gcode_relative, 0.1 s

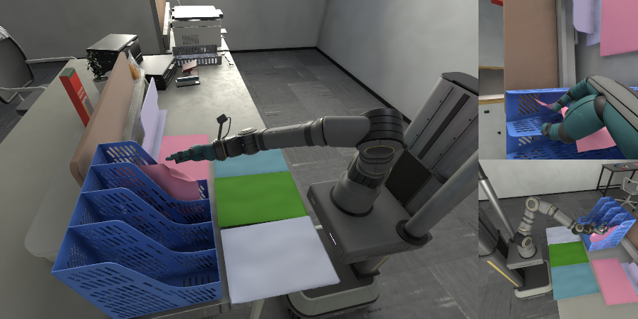R 647 -65 255, 87 41 27, 47 -54 -70, 12, tips 13 22 104, 13 57 106, 6 36 62. Camera 573 419 687, -16 -71 -69, -98 20 2

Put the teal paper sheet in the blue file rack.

G91 G1 X-9.7 Y0.8 Z4.6 A-0.9 B0.7 C-1.0 S21.6
M100 (thumb) 0.0 -5.0 0.0
M100 (index) 0.0 5.0 0.0
